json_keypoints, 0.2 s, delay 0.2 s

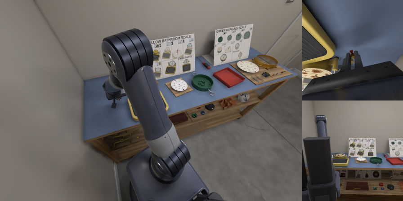R 549 52 61, 40 -10 -91, 20 98 -2, 13. Base. Camera 5 116 675, 53 -31 -79, -51 -86 0
{"arm": {"points": [500.3, 64.1, 170.1, 545.3, 35.9, 61.3, 551.8, 68.1, 60.5]}, "base": [0.0, 0.0, 0.000]}

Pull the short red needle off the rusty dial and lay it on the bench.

{"arm": {"points": [499.2, 73.1, 128.2, 544.8, 52.2, 18.7, 548.6, 71.9, 18.4]}}
